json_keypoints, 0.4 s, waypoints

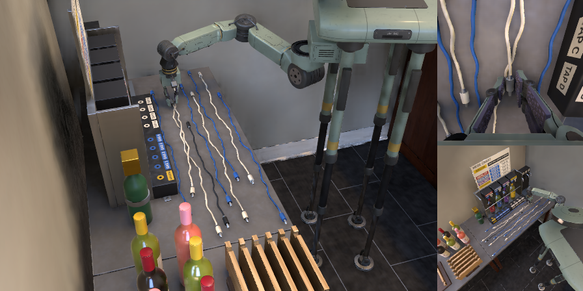R 789 -57 811, 2 -4 -100, 91 40 0, 21. Base. Camera 381 1640 1924, 10 -78 -62, -99 -10 -3
{"arm": {"points": [786.5, -51.6, 931.3, 770.5, -65.1, 811.4, 808.1, -48.5, 811.5]}, "base": [0.0, 0.0, 0.000]}

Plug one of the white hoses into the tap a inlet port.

{"arm": {"points": [786.4, -51.6, 920.8, 770.5, -64.8, 800.8, 808.2, -48.2, 801.1]}, "base": [-0.2, -0.1, 0.000]}
